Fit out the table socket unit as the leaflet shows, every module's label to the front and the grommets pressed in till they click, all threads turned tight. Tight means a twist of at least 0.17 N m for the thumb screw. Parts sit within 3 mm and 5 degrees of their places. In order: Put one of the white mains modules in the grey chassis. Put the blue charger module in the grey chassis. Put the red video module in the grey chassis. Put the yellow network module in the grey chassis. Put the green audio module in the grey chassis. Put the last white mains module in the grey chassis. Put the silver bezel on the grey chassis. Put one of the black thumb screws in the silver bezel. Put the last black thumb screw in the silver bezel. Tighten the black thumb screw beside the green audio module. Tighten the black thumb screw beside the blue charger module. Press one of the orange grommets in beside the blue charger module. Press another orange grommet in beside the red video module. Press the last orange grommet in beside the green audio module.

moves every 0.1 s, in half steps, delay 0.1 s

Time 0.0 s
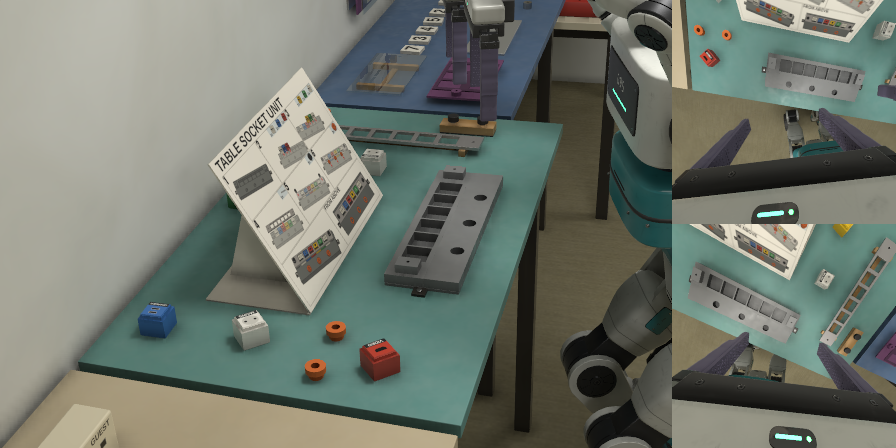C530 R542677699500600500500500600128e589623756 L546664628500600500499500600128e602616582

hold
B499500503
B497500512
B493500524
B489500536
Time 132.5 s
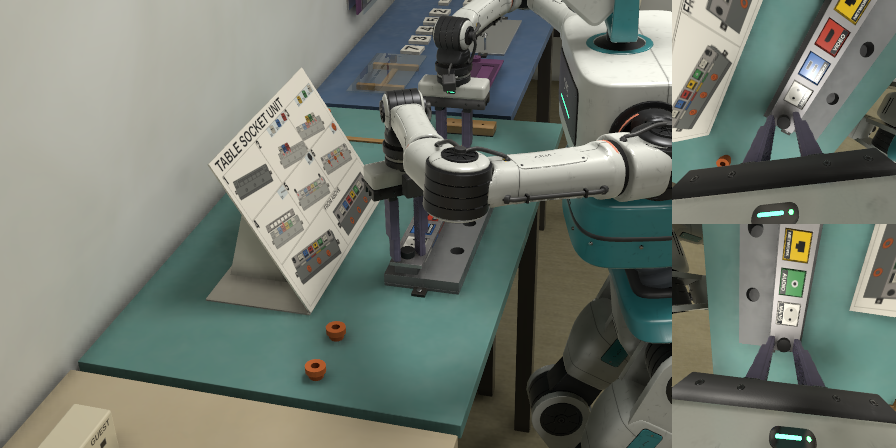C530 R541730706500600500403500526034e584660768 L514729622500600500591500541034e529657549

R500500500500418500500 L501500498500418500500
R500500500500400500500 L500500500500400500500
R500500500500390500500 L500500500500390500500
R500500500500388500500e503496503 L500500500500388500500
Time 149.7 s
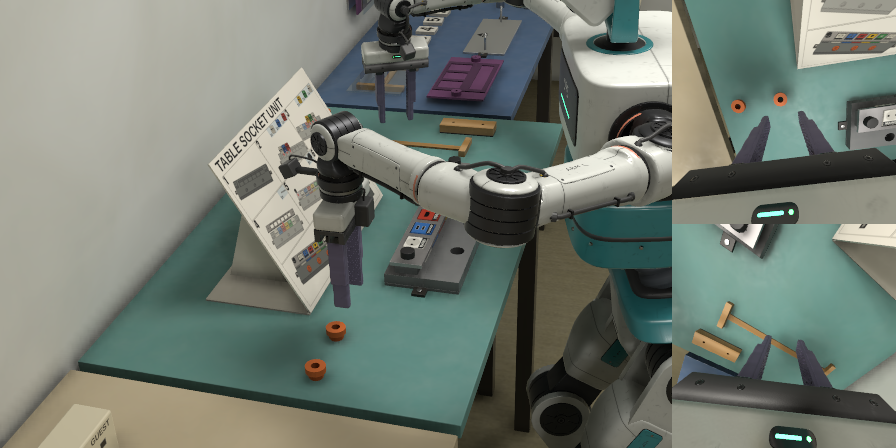C530 R512721748498598518401501485047e582659767 L488721579501600500525500597053e540656527

R422500603517468506500 L445512408498442499500
R420500602517468506500 L454520425498452499503
R420500602514466508500 L470528450499468502500
R420498602514466509504e475494488 L484534475499484502500
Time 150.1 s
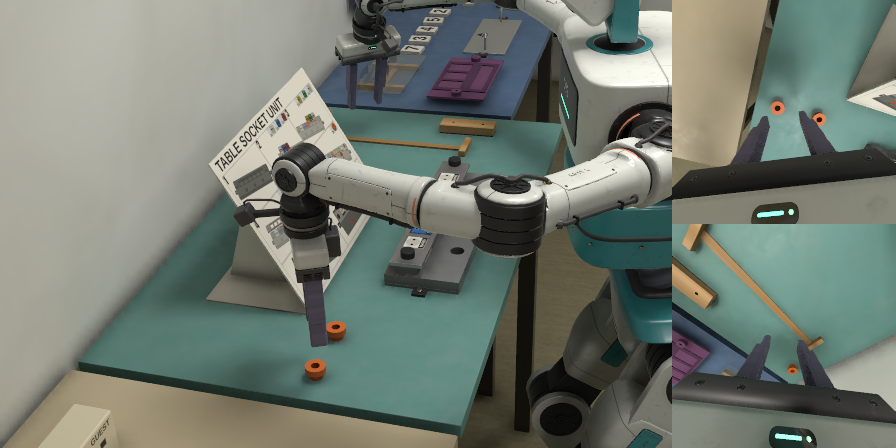C530 R494721773488596527409500459050e576659765 L476726560501600500482500598056e542659525

R421500601515468510500 L493526491
R422504599515470510500 L498516499
R430512589514472509500
R440518573510476508500 L500502500
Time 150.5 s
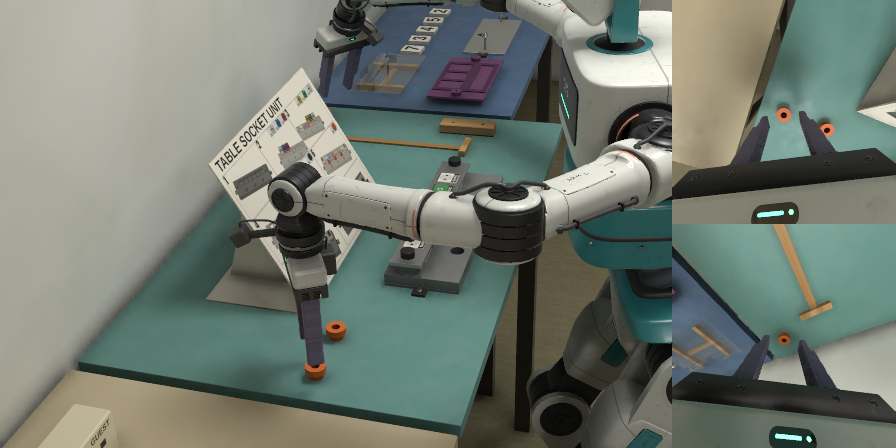C530 R478722794476592532420500440054e568660761 L475730559500600500480500598056e542660525

R459526546508484507500
R478532524504492506500 L500502500
R489526511503496503500
R495516502
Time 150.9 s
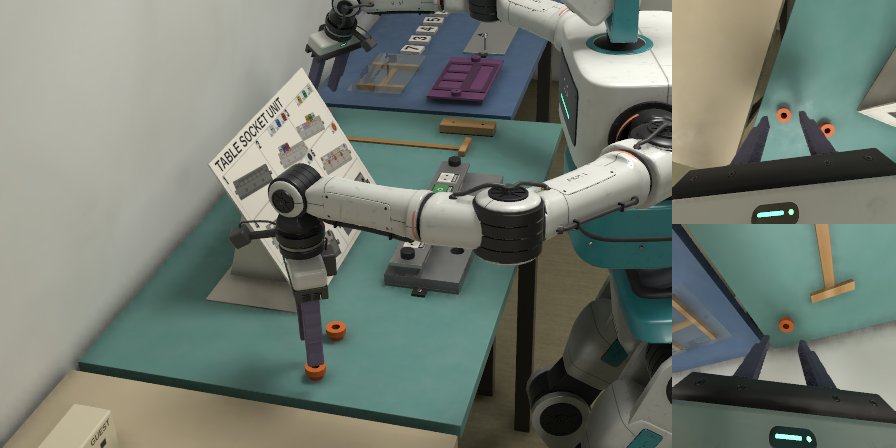C530 R473727801471590532425500434054e564663758 L475730559500600500480500598056e542660525

R498508499
R500504500
hold
hold
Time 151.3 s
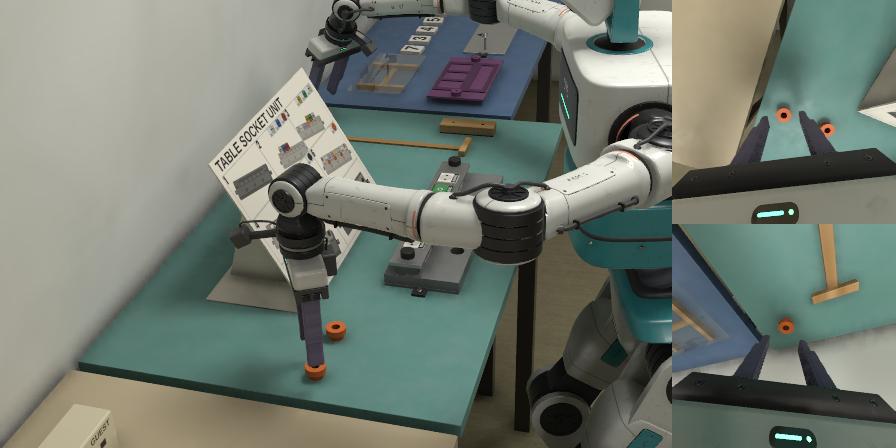C530 R472729801471590533425500433054e564664758 L475730559500600500480500598056e542660525

hold
L502508501500498500500
L502518501
L503532499
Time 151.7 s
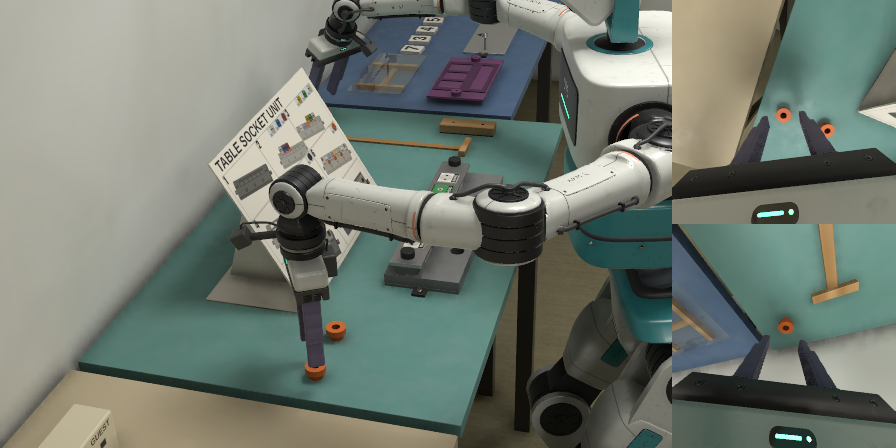C530 R472729801471590533425500433054e564664758 L475732559500600500479500598056e542661524

L503540499
L503534499
L500520500499500502460
L500510500500500500460
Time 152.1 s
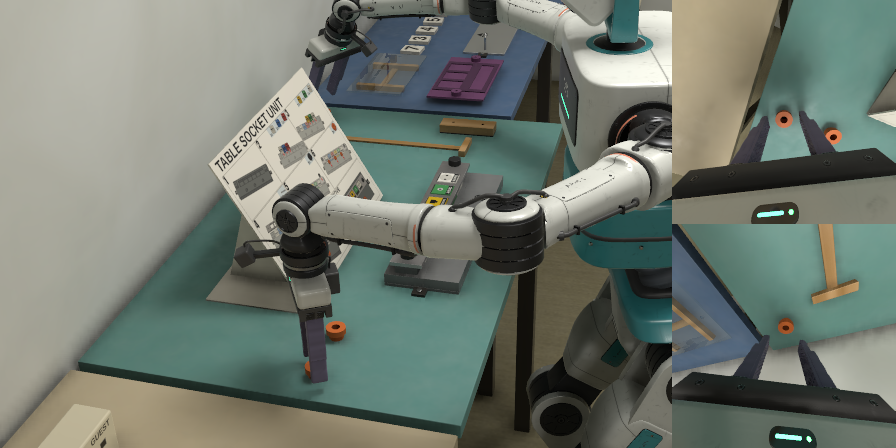C530 R472729801471590533425500433054e564664758 L476739559500600500479500598056e542664524

L500502500500500500460
L499500502500500500460
L500498500500500500469
L500500500
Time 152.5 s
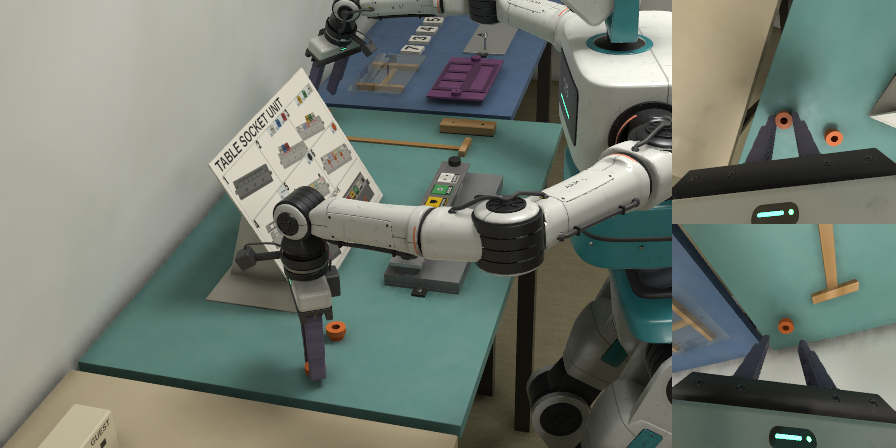C530 R472729801471590533425500433054e564664758 L476739559500600500479500598030e542664524

hold
hold
hold
hold
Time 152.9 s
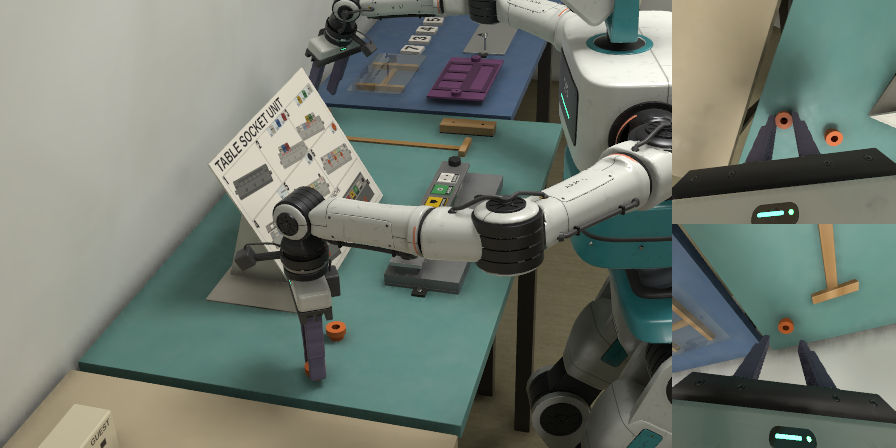C530 R472729801471590533425500433054e564664758 L476739559500600500479500598030e542664524

L500484500
L501464503
L507438509e505468498
L517422522
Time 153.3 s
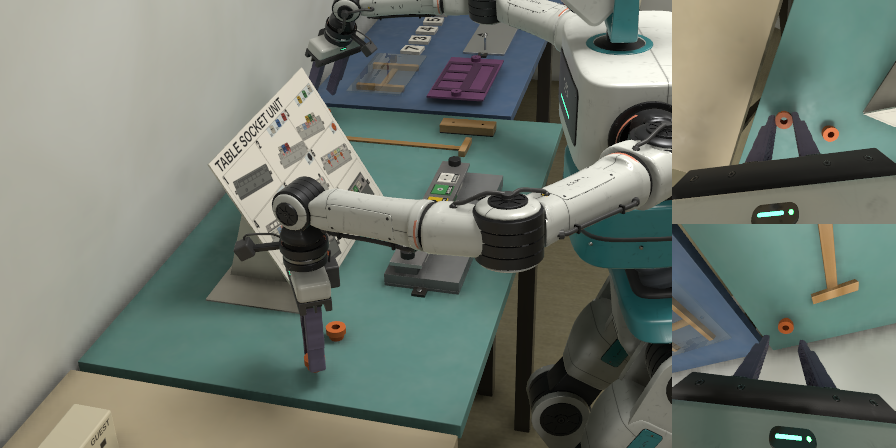C530 R472729801471590533425500433054e564664758 L476734559500600500479500598030e542663524

L537424548
L557442575
L568466590
L575486597
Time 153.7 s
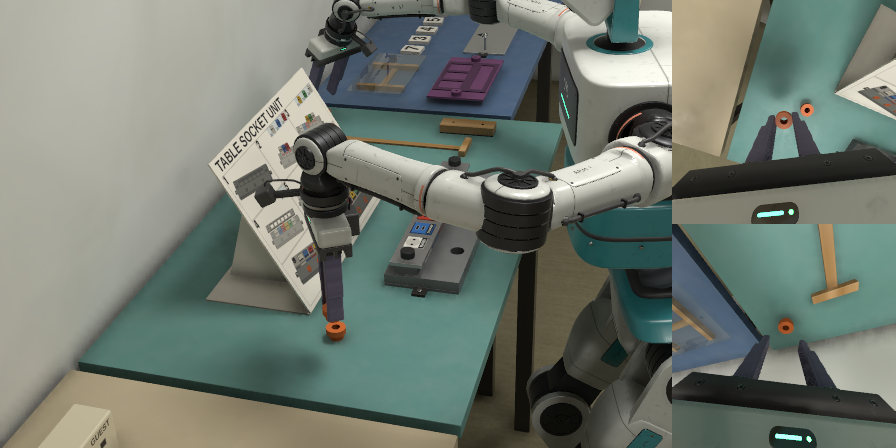C530 R472729801471590533425500433054e564664758 L485719571499600499479500598030e543655524

L576496599
L575500601e481486527
L575500601e476484536
L575500601e473484543
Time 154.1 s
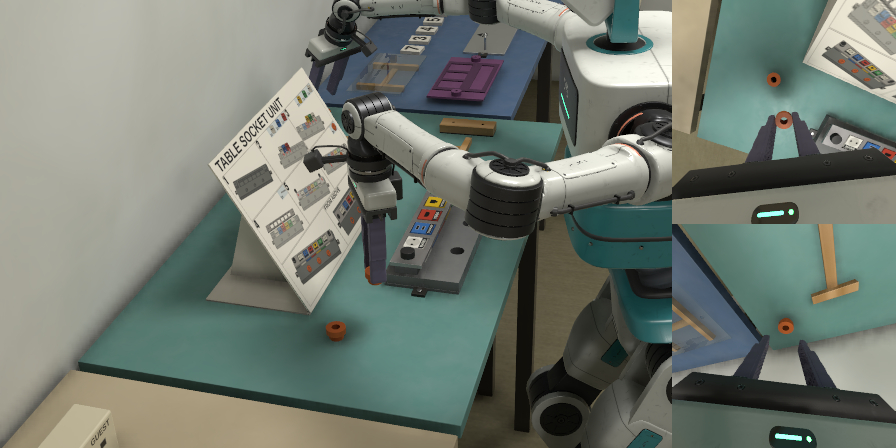C530 R472729801471590533425500433054e564664758 L502718593500600499479501598030e541653527

L575500601
L576502599
R500500500 L576502599
L574506599
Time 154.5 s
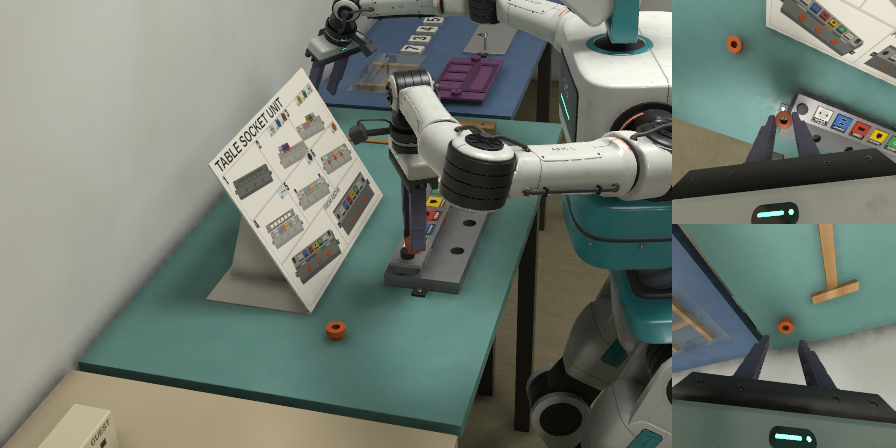C530 R472729801471590533425500433054e564664758 L519718615500600499479501598030e534649539

L567514589
L557522575
L539532549
L522536527e491510529
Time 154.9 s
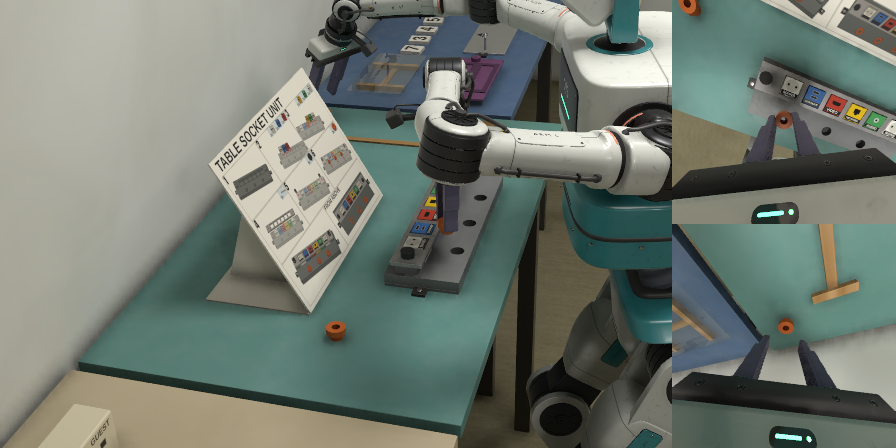C530 R472729801471590533425500433054e564664758 L533722633500600499479501598030e528649557

L508532512
L501526503
L498520499
L498512499
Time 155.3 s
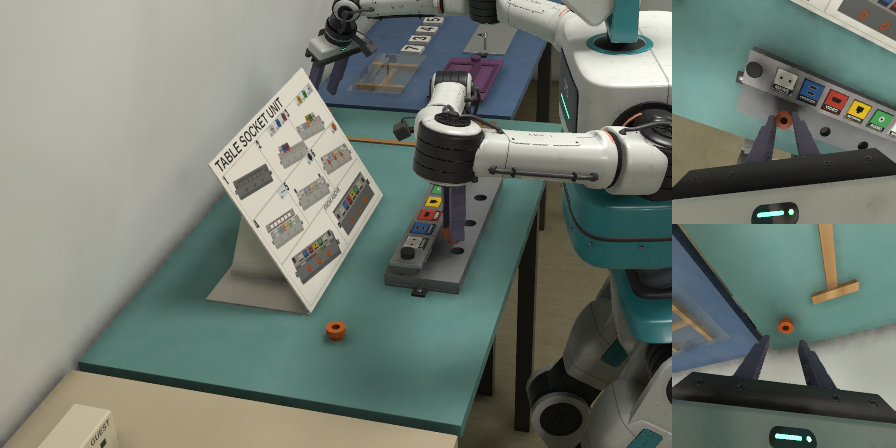C530 R472729801471590533425500433054e564664758 L534729635500600500479500598030e526652561

hold
L500502500
hold
hold
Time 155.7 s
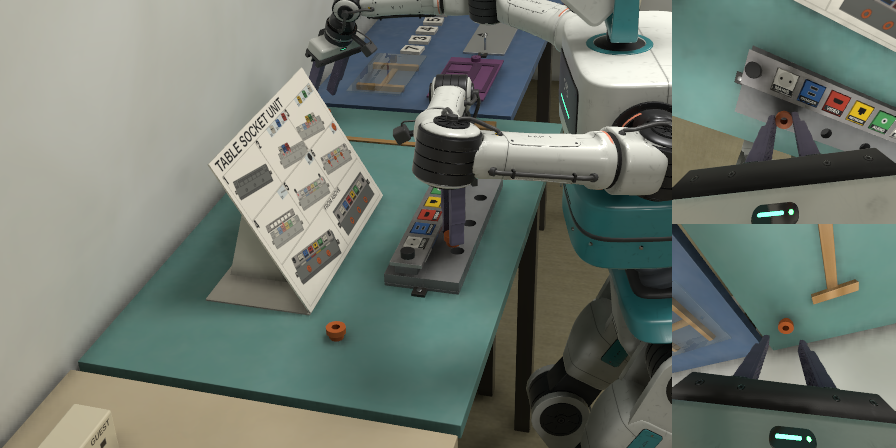C530 R472729801471590533425500433054e564664758 L534730635500600500479500598030e526652561

hold
L508504501
L515510501
L510512502
